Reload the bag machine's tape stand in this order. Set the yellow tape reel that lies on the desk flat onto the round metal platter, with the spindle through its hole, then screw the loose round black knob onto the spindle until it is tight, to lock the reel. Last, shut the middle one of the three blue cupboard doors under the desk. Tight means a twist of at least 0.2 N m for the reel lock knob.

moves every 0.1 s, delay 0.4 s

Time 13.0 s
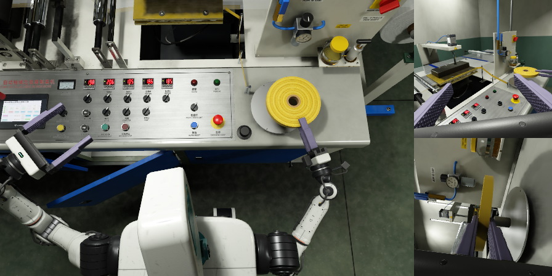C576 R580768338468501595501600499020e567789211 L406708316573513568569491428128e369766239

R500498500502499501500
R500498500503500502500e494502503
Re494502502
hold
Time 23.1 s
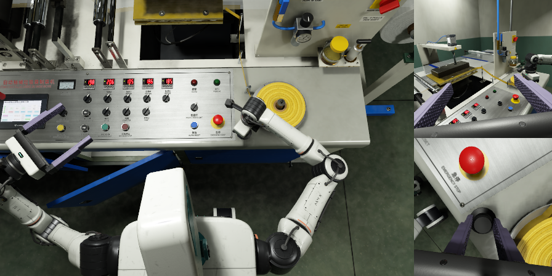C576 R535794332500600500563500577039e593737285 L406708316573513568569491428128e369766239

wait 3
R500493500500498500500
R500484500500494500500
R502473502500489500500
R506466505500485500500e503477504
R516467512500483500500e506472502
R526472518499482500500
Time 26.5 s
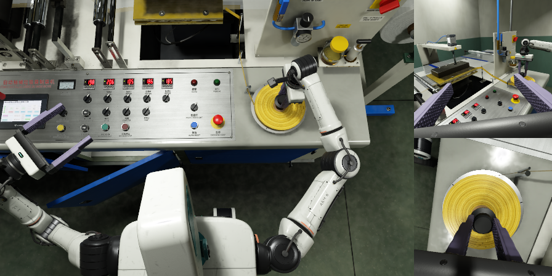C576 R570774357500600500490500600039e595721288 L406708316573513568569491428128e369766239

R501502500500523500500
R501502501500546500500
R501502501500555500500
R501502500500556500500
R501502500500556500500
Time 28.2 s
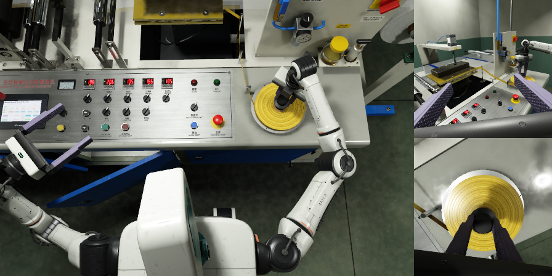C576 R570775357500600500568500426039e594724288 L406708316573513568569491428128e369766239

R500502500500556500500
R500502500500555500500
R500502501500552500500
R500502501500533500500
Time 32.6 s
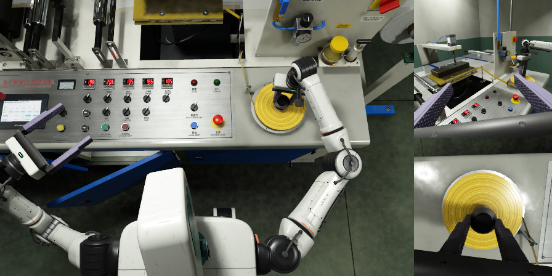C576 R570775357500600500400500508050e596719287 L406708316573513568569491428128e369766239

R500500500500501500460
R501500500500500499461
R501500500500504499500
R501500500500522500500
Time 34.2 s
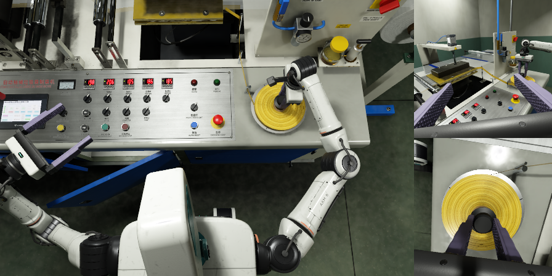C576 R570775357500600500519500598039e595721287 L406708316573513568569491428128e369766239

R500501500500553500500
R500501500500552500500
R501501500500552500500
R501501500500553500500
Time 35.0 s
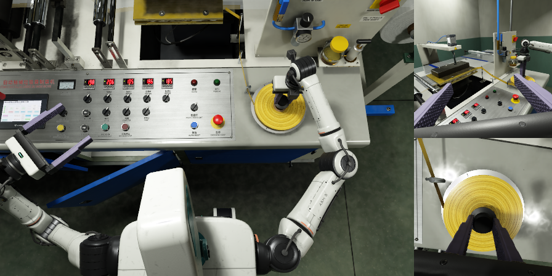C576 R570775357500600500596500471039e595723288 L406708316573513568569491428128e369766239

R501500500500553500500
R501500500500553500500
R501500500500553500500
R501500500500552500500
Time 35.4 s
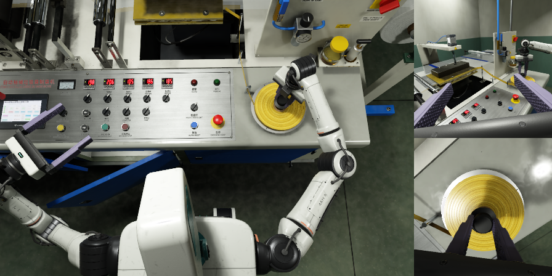C576 R570775357500600500547500412039e594724288 L406708316573513568569491428128e369766239

R501500500500552500500
R501500500500553500500
R501500500500549500500
R501500500500531500500
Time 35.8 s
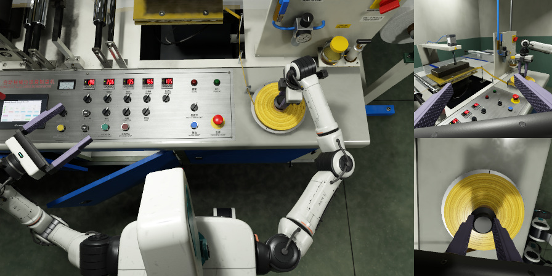C576 R570775357500600500471500404039e594726288 L406708316573513568569491428128e369766239

R500500500500512500500
hold
hold
R500500501500509500500
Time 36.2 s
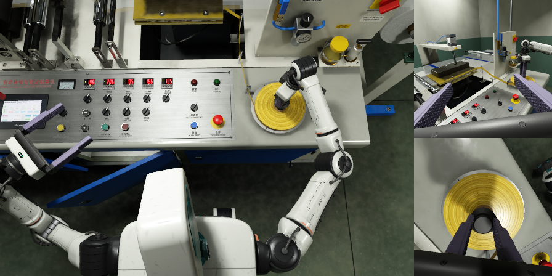C576 R570775357500600500425500434039e593727288 L406708316573513568569491428128e369766239

R500500501500515500500
R500500501501512500500
hold
hold
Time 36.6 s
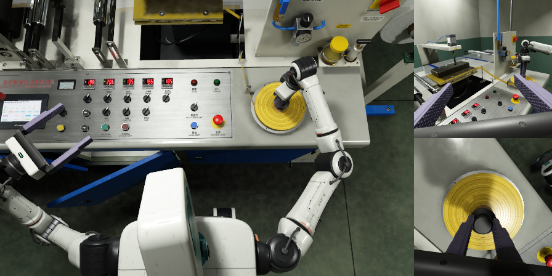C576 R570775357500600500421500439038e593727288 L406708316573513568569491428128e369766239

hold
R500500501500501500500
R500499501500501500531
R500494501502499499500
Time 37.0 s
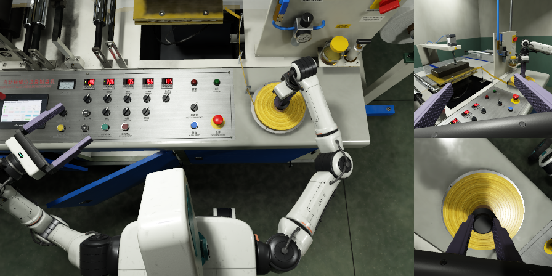C576 R570775357500600500416500446038e593727288 L406708316573513568569491428128e369766239

R500487502505498499540
R500476500509495498540
R499469495512492497540
R498478487513491496531
R497484480513491496524e521513477
R496484476513490495500e516521478
R496485476513491495505e514520478
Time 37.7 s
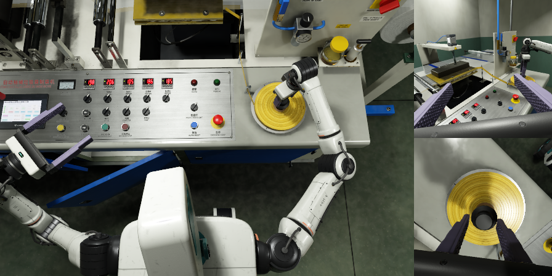C576 R570768357502600510419507442078e598726284 L406708316573513568569491428128e369766239

R497488480510493496500e512511482
R498492486507494497500e508507487
R498496493
hold
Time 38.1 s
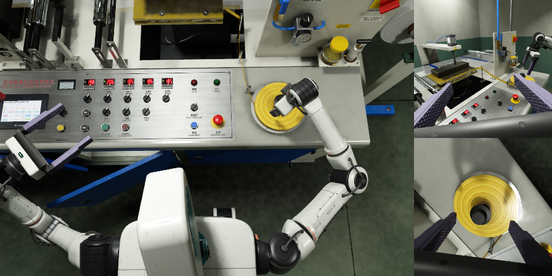C576 R568759347507594533430528434115e606732274 L406708316573513567569491428128e369766239

hold
R500500500500500500500
hold
R500500500
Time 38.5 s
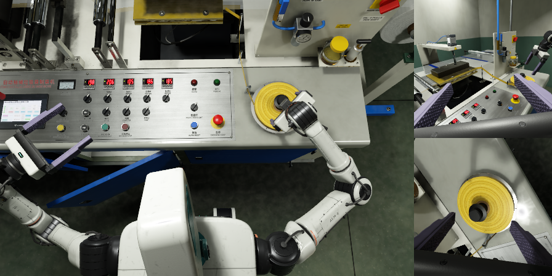C576 R568757343508591540435535433115e608734271 L406708316573513567569491428128e369766239

L500501500500500500497
L498505497499499500500
L495511493498498501488
L491521488497497502500
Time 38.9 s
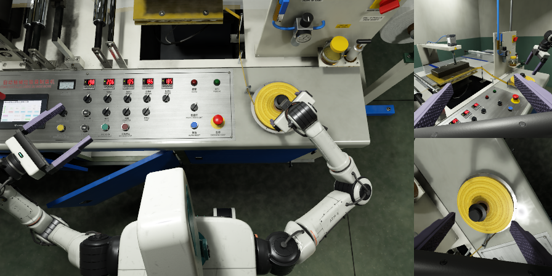C576 R568757343508591540435535433115e608734270 L406708316573513568569491428128e369766239

L488531483496495503479
L484538479495494504500
L482542477495493504489
L480543477494493504500
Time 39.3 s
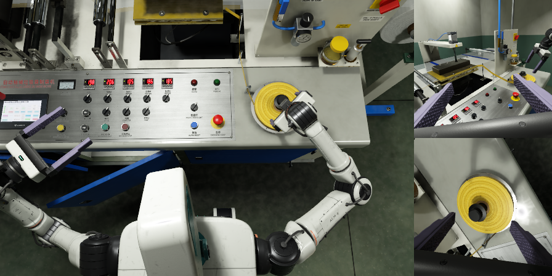C576 R568757343508591540434535433115e608734271 L404713313570516569571490430116e371769235

L479543477494493504489e517511462
L478543477494494505500e517507457
L479543476494494504489e518503455
L480542476494493504500e522504460
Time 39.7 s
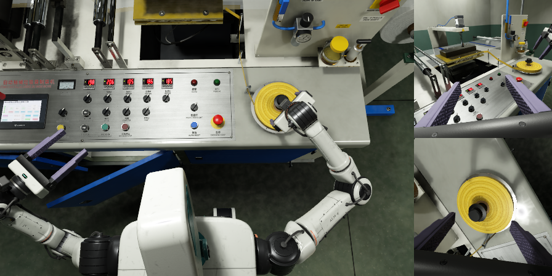C576 R568757343507591540434535433115e608734271 L396730304562525575579490439093e380778224

L482543475494493504489e525503463
L485543474494493504500e528502467
L486544473494493504488e530500467
L486544473494493505500e531499471
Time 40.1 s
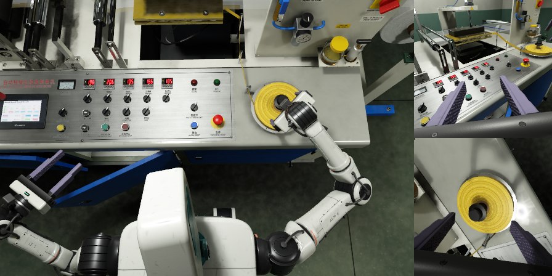C576 R568757343508591540434535433115e608734271 L387749293552534578585490448071e389781205

L486544473493492505488
L485544473493492504500
L484544474494493504489
L483544474494493504500
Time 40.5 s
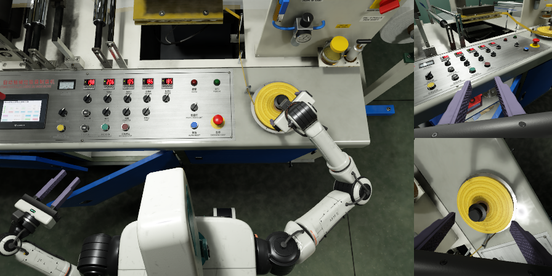C576 R568757343508591540434535433115e608734271 L380768282541544580591492459048e403781191

L482543474494493504488
L482543473494493504500
L482543474494492504494e519500497
L483543476494493504500e517501500
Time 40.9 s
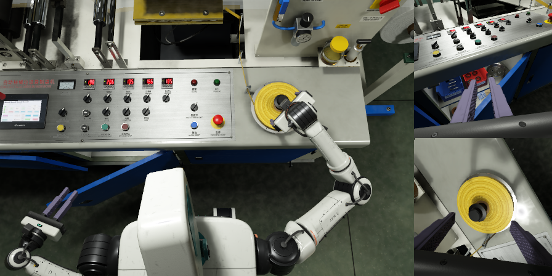C576 R568757343508591540434535433115e608734271 L373787270529553580595494470025e415781185

L484543480494494504495e512501502
L486543488496495503500e508503505
L490543496497497502500e504505508
L493540503e500506510
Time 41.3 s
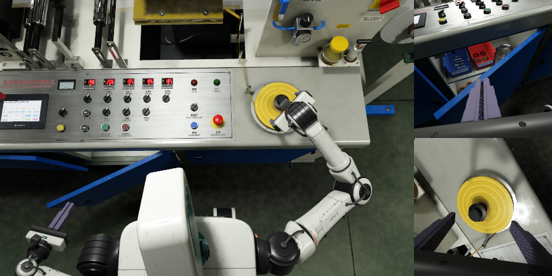C576 R568757343508591540434535433115e608734271 L365806259517560578598498480004e424781183

L495535506
L496526506
L498516504
L500507502
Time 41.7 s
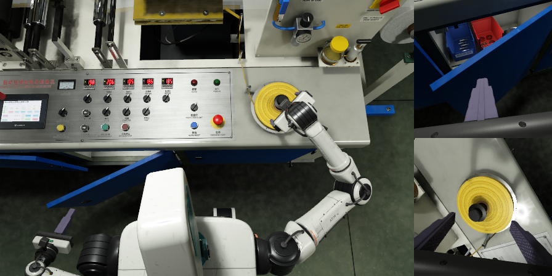C576 R568757343508591540434535433115e608734271 L361825256512564576599500485000e425782186

L500501501500499500500
hold
hold
hold
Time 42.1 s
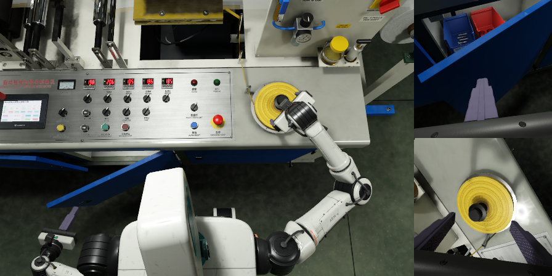C576 R568757343508591540434535433115e608734271 L360833258512564576599500485000e424784188

hold
L498500502
L497500506
L494500511
L492500516
L490500521500501500500
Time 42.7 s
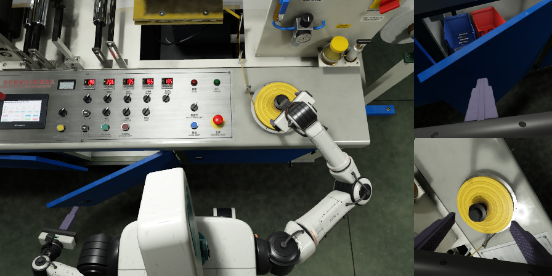C576 R568757343508591540434535433115e608734271 L360832258511564576599500486000e424784188

L488500525e483506516
L486500530500501500500e481506519
L486500533500502500500e478505519
L487500533500502500500e478503519
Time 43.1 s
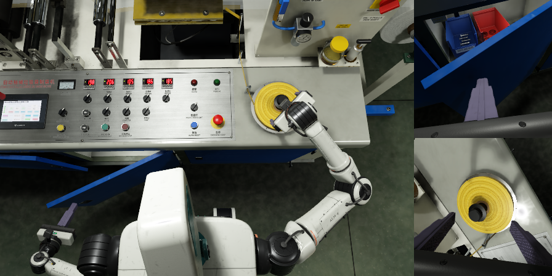C576 R568757343508591540434535433115e608734271 L357832264511564576599500485000e420785191

L488500533500502501500e480502520
L489500533500502501500e481502521
L490500534500502500500e482501522
L491499534e483500522
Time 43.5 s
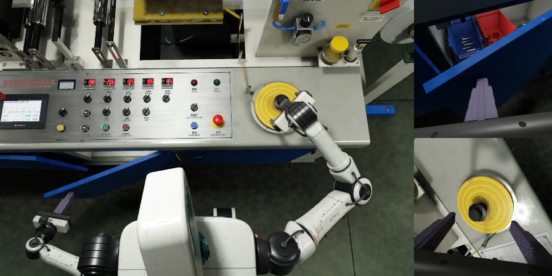C576 R568757343508591540435535433115e608734271 L351833277514564575598499483000e411787200

L492499534500501500500e484500522
L494500533500502500500e485499522
L495500531e487498521
L496500527500501501500e490498518
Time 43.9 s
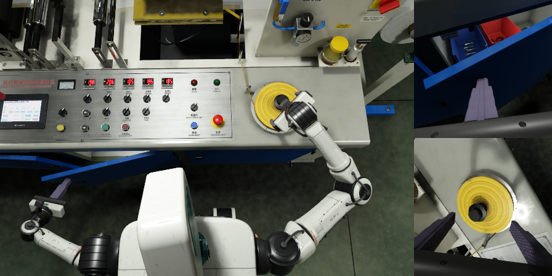C576 R568757343508591540434535433115e608734271 L347833292516564575598500479000e403788210

L497500522500501501500e492498516
L498500518500501500500
L499500516
L499500513
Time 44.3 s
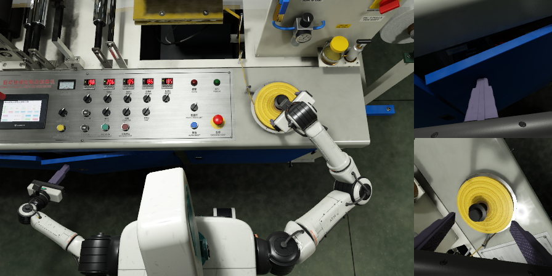C576 R568757343508591540434535433115e608734271 L344833306518564575597500477000e397787219

L500499510
L500500506500501500500
L500500507
hold
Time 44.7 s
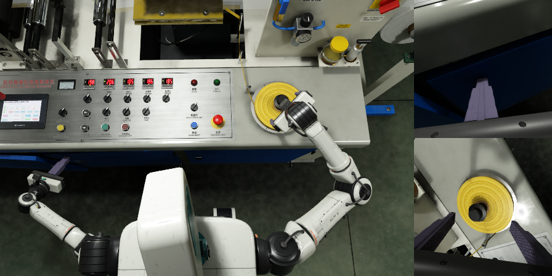C576 R568757343508591540434535433115e608734271 L343832315519564574597500476000e394786224

hold
L501500502
L501500496501500500514
L501498483
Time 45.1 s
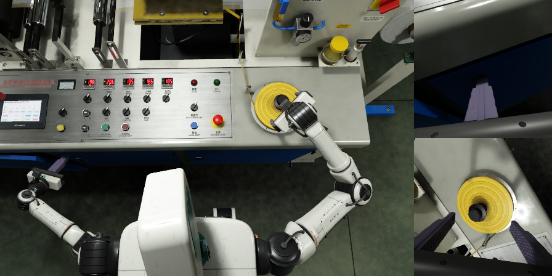C576 R568757343507591540434535433115e608734271 L343832315519565573597500475000e393785224

L501496470500500500540e508503481
L501493463500500500540e510503477
L501490460500500500540e509501474
L501487459500500500540e508498473
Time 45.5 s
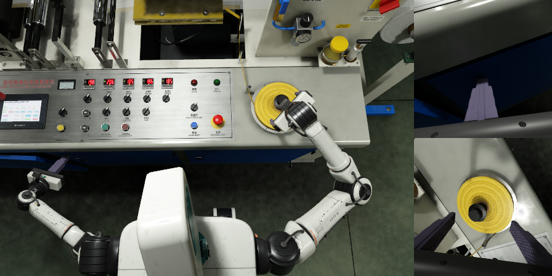C576 R568757343508591540434535433115e608734271 L344832312519565574597500475003e394786221

L501488461501500500540e507497475
L501491470500500500532e505497481
L501494480
L500497491
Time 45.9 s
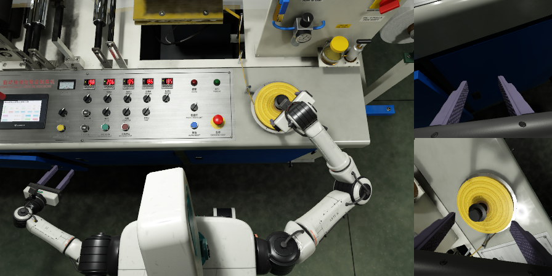C576 R568757343508591540434535433115e608734271 L344828295519565574597500475083e398786211

hold
L500500500
hold
hold
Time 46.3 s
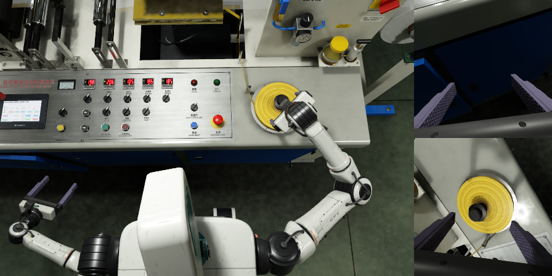C576 R568757343508591540434535433115e608734271 L344825285518565574597500476115e400785204

hold
hold
hold
hold
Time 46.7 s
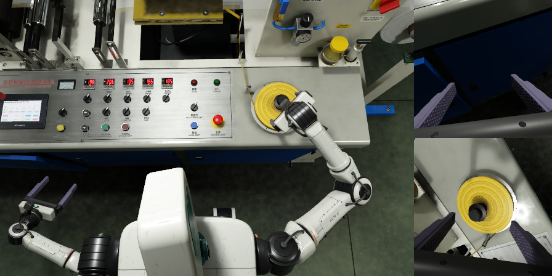C576 R568757343508591540435535433115e608734271 L344825285519565574597500475115e400785204

hold
hold
hold
hold
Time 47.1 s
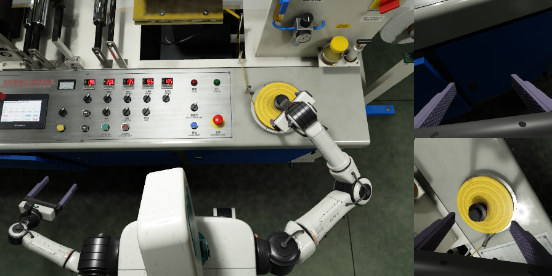C576 R568757343508591540434535433115e608734271 L344825285519565574597500475115e400785204

done
